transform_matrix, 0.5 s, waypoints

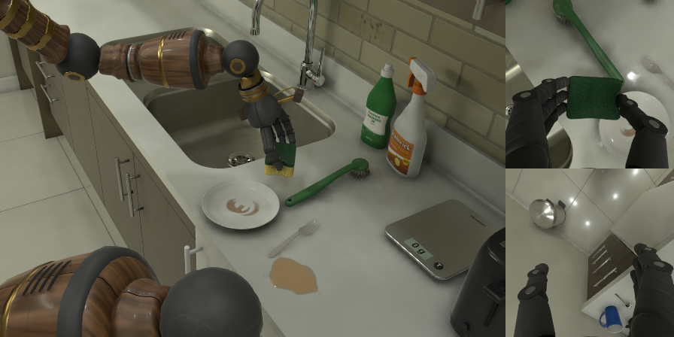R 698 -236 1115, 0 0 -100, 0 100 0, 126, tips 0 -75 145, 23 74 147, 0 74 147, -23 74 147. L 608 530 992, 40 5 -91, 11 -99 -1, 73, tips 0 50 145, 23 -39 147, 0 -41 147, -23 -42 147. Camera 783 -490 1680, -18 79 -58, 97 25 4
right matrix: -1.000 -0.001 0.000 0.698 -0.001 1.000 -0.001 -0.236 0.000 -0.001 -1.000 1.115; gripper: 0.126; thumb: 0.000 -0.075 0.145; index: 0.023 0.074 0.147; middle: 0.000 0.074 0.147; ring: -0.023 0.074 0.147
left matrix: 0.908 0.111 0.405 0.608 0.098 -0.994 0.054 0.530 0.408 -0.009 -0.913 0.992; gripper: 0.073; thumb: 0.000 0.050 0.145; index: 0.023 -0.039 0.147; middle: 0.000 -0.041 0.147; ring: -0.023 -0.042 0.147

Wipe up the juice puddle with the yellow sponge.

right matrix: -1.000 0.000 0.000 0.699 0.000 1.000 -0.001 -0.237 0.000 -0.001 -1.000 1.114
left matrix: 0.888 -0.240 0.393 0.641 -0.221 -0.971 -0.095 0.435 0.405 -0.002 -0.915 0.992; gripper: 0.058; thumb: 0.000 0.047 0.145; index: 0.023 -0.038 0.147; middle: 0.000 -0.038 0.147; ring: -0.023 -0.039 0.147
